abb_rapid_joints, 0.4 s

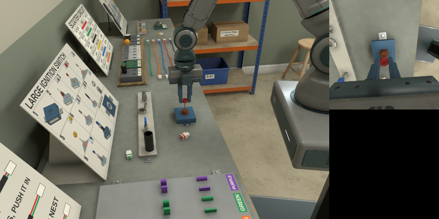R joints 23 33 18 122 -20 28 -95, 476 -60 80, 0 0 -100, -97 -25 0, 19. Torso joints 564. Base. Camera 404 759 567, 15 -83 -54, -99 -15 -4
MoveAbsJ [23.1,32.6,17.6,122.0,-19.7,28.3,-95.0], vmax, fine, tool0;
g_MoveTo 19.3;
Set_torso [563.7];
Set_base [0.0,0.0,0.0];

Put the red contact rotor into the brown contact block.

MoveAbsJ [22.6,33.7,16.9,122.0,-20.3,27.0,-94.5], vmax, fine, tool0;
g_MoveTo 0.4;
